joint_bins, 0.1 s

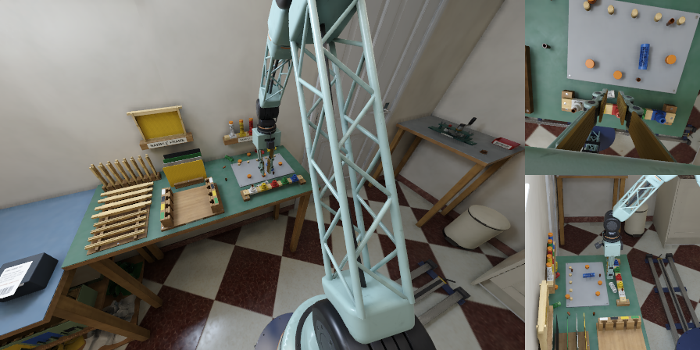R joints 9 37 107 1 36 -10, 753 -115 92, -2 1 -100, 0 -100 -1, 26. Torso joints 160. Camera 59 179 710, 70 -28 -66, -37 -93 0

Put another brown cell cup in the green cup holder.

132 132 121 128 131 124 39 128
